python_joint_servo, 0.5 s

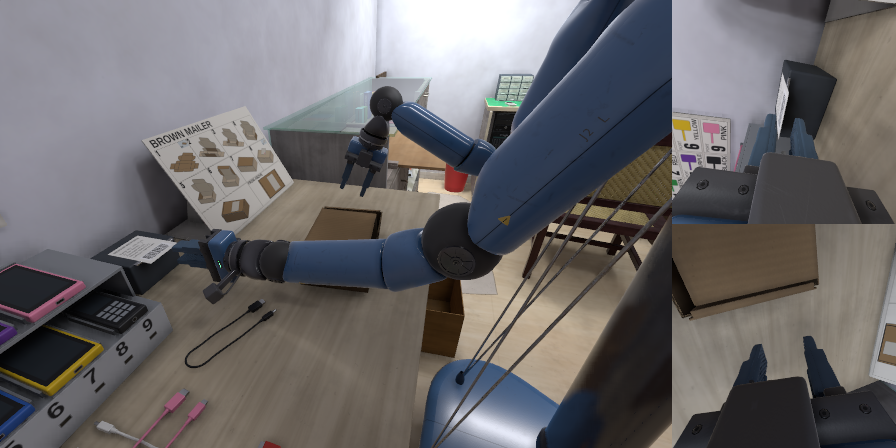R joints -6 6 114 3 -100 -93, 521 -160 925, 33 9 -94, 93 16 34, 45. L joints -4 22 52 39 14 -127, 765 202 899, 99 8 -9, -9 -1 -100, 20. Torso joints 700. Base. Camera 266 567 1266, 34 -79 -51, -93 -37 -3
right.servo_j([-0.100, 0.108, 1.990, 0.054, -1.751, -1.627])
right.gripper.move(0.045)
left.servo_j([-0.069, 0.381, 0.913, 0.687, 0.242, -2.224])
left.gripper.move(0.020)
torso.move(0.700)
base.move(0.000, 0.000, 0.000)

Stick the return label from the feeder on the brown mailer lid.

right.servo_j([-0.100, 0.107, 1.991, 0.054, -1.751, -1.627])
left.servo_j([-0.059, 0.522, 0.670, 0.460, 0.324, -1.992])
